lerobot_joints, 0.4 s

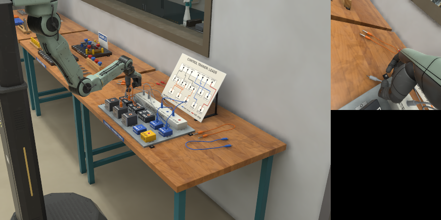R joints -20 20 82 11 -67 -16, 649 268 53, -2 2 -100, 81 58 0, 14, tips 22 33 128, 23 80 131, 7 52 90, -13 48 80. Torso joints 651. Base. Camera -429 -1843 1078, 48 76 -44, 85 -53 1
{"j1.pos": -20.0, "j2.pos": 20.0, "j3.pos": 82.4, "j4.pos": 11.4, "j5.pos": -67.3, "j6.pos": -16.4, "grip.pos": 12, "thumb_x.pos": 22.0, "thumb_y.pos": 33.5, "thumb_z.pos": 128.4, "index_x.pos": 23.0, "index_y.pos": 79.7, "index_z.pos": 130.7, "middle_x.pos": 7.5, "middle_y.pos": 52.4, "middle_z.pos": 89.6, "ring_x.pos": -13.4, "ring_y.pos": 48.4, "ring_z.pos": 79.9, "t1.pos": 651.2, "forward.pos": 0.0, "left.pos": 0.0, "turn_left.pos": 0.0}

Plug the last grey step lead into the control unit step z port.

{"j1.pos": -19.9, "j2.pos": 19.5, "j3.pos": 81.5, "j4.pos": 12.2, "j5.pos": -65.7, "j6.pos": -14.7, "grip.pos": 9, "thumb_x.pos": 22.0, "thumb_y.pos": 35.5, "thumb_z.pos": 128.4, "index_x.pos": 23.0, "index_y.pos": 77.7, "index_z.pos": 129.7, "middle_x.pos": 7.4, "middle_y.pos": 52.5, "middle_z.pos": 89.7, "ring_x.pos": -13.4, "ring_y.pos": 48.4, "ring_z.pos": 78.9, "t1.pos": 651.2, "forward.pos": 0.1, "left.pos": 0.0, "turn_left.pos": 0.0}
